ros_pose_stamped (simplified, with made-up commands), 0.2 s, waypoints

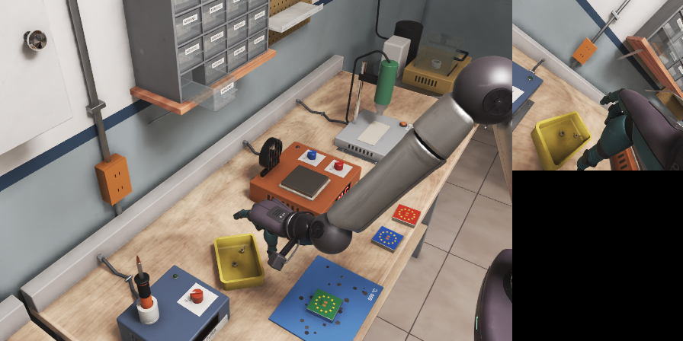R 626 70 143, 37 -20 -91, 87 -26 41, 71, tips 15 -12 123, 15 105 123, 7 43 74, -10 40 66, -22 39 60. Camera 312 734 901, 33 -71 -62, -90 -44 2
pose: {position: {x: 0.6257, y: 0.0702, z: 0.1433}, orientation: {x: 0.788, y: 0.577, z: 0.092, w: 0.194}}
gripper: {position: 0.0715}
thumb: {thumb_x: 0.0149, thumb_y: -0.0122, thumb_z: 0.1230}
index: {index_x: 0.0149, index_y: 0.1053, index_z: 0.1234}
middle: {middle_x: 0.0066, middle_y: 0.0433, middle_z: 0.0736}
ring: {ring_x: -0.0099, ring_y: 0.0400, ring_z: 0.0660}
little: {little_x: -0.0216, little_y: 0.0388, little_z: 0.0598}

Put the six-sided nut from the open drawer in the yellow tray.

pose: {position: {x: 0.6130, y: 0.0735, z: 0.1550}, orientation: {x: 0.787, y: 0.576, z: 0.094, w: 0.199}}
gripper: {position: 0.0712}
thumb: {thumb_x: 0.0147, thumb_y: -0.0122, thumb_z: 0.1230}
index: {index_x: 0.0153, index_y: 0.1047, index_z: 0.1241}
middle: {middle_x: 0.0066, middle_y: 0.0433, middle_z: 0.0737}
ring: {ring_x: -0.0099, ring_y: 0.0401, ring_z: 0.0657}
little: {little_x: -0.0212, little_y: 0.0393, little_z: 0.0594}
